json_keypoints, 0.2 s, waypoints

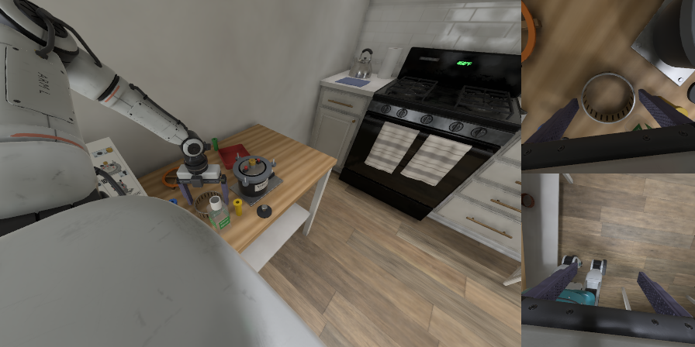R 313 -202 355, 0 0 -100, 0 -100 0, 128. L 291 502 37, 0 0 -100, 71 -71 0, 128. Base. Head 45 42. Camera 129 59 563, 53 52 -67, 71 -71 0
{"right": {"points": [312.5, -202.4, 475.0, 312.5, -128.4, 355.0, 312.6, -276.4, 355.0]}, "left": {"points": [290.6, 502.0, 157.1, 343.0, 449.8, 37.1, 238.6, 554.6, 37.1]}, "base": [0.0, 0.0, 0.000], "head": [0.783, 0.732]}

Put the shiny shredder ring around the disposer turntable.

{"right": {"points": [312.3, -203.2, 475.3, 312.3, -129.1, 355.4, 312.3, -277.1, 355.3]}, "left": {"points": [290.4, 501.6, 151.1, 343.1, 449.4, 31.2, 238.7, 554.4, 31.1]}, "base": [0.6, 0.0, 0.000], "head": [0.772, 0.734]}
